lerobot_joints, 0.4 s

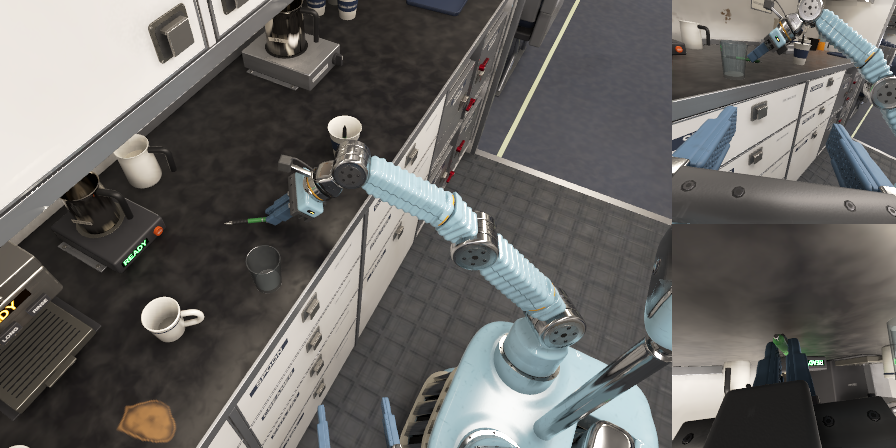R joints -33 48 -17 25 4 70 160, 696 27 955, 63 39 -68, -59 81 -8, 10. L joints 26 -23 -12 113 65 88 75, 352 301 964, 60 -80 -7, -80 -60 -4, 94. Torso joints 253. Camera 269 496 1760, 30 -51 -80, -87 -50 -1
{"right_j1.pos": -33.2, "right_j2.pos": 47.5, "right_j3.pos": -17.3, "right_j4.pos": 24.7, "right_j5.pos": 4.0, "right_j6.pos": 69.7, "right_j7.pos": 160.5, "right_grip.pos": 11, "left_j1.pos": 26.1, "left_j2.pos": -22.7, "left_j3.pos": -12.4, "left_j4.pos": 112.5, "left_j5.pos": 65.5, "left_j6.pos": 88.0, "left_j7.pos": 75.4, "left_grip.pos": 100, "t1.pos": 252.9}

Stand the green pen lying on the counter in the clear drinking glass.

{"right_j1.pos": -36.9, "right_j2.pos": 43.4, "right_j3.pos": -17.8, "right_j4.pos": 26.4, "right_j5.pos": -0.4, "right_j6.pos": 71.9, "right_j7.pos": 146.5, "right_grip.pos": 0, "left_j1.pos": 26.1, "left_j2.pos": -22.7, "left_j3.pos": -12.5, "left_j4.pos": 112.5, "left_j5.pos": 65.5, "left_j6.pos": 88.0, "left_j7.pos": 75.4, "left_grip.pos": 100, "t1.pos": 253.0}
